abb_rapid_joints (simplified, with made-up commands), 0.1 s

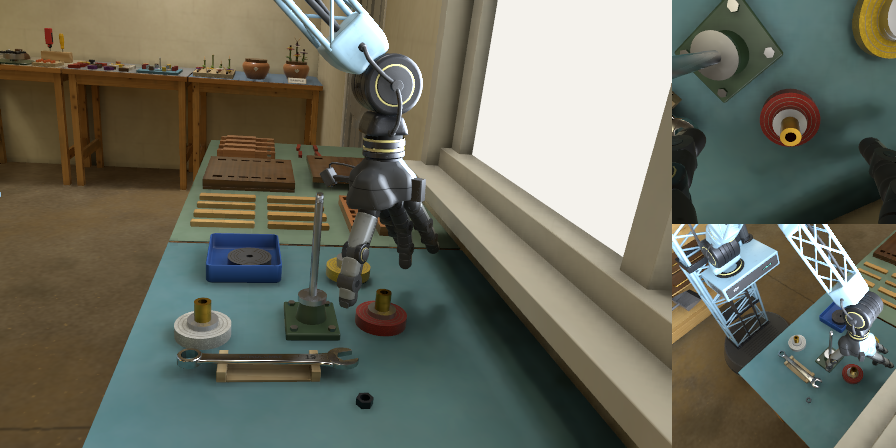R joints -1 40 0 93 -6 44 -44, 800 4 88, 7 -6 -100, 65 76 0, 149, tips 0 -88 176, 30 125 156, 0 85 179, -30 124 157. Torso joints 471. Camera 617 -749 441, 14 93 -34, 99 -12 8
MoveAbsJ [-1.4,40.0,0.5,92.8,-5.8,43.6,-43.5], v10, fine, tool0;
g_MoveTo 148.9;
Set_thumb [0.0,-87.7,176.3];
Set_index [30.3,125.2,156.4];
Set_middle [0.0,84.5,178.6];
Set_ring [-30.3,123.9,157.5];
Set_torso [471.4];

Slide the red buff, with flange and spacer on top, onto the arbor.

MoveAbsJ [-9.1,37.6,-5.4,99.4,-17.0,33.2,-29.7], v400, fine, tool0;
g_MoveTo 131.2;
Set_thumb [0.0,-76.7,176.3];
Set_index [30.3,125.6,156.7];
Set_middle [0.0,74.5,178.7];
Set_ring [-30.3,125.2,157.3];
